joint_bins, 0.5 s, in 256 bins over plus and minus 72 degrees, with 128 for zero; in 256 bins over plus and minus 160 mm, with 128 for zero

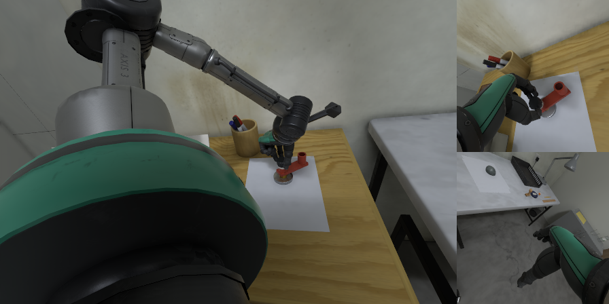R joints 52 121 -19 133 105 -58 33, 409 -331 265, 0 0 -100, 100 0 0, 96, tips 15 -12 123, 21 106 124, 4 106 125, -13 107 122, -28 104 102. L joints 2 125 -20 125 68 -66 131, 386 490 51, 0 0 -100, -11 -99 0, 27, tips 15 -23 124, 24 -65 125, 6 -66 125, -10 -40 66, -21 -39 60. Torso joints 173. Base. Head 67 32. Camera 129 82 462, 20 78 -59, 90 -39 -20

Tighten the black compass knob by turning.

128 128 128 128 128 128 128 255 128 128 128 128 128 128 128 128 128 128 128 128 128 128 128 148 138 94 136 91 180 95 25 128 123 127 127 132 127 128 131 127 128 128 128 128 128 128 128 128 128 128 128 128
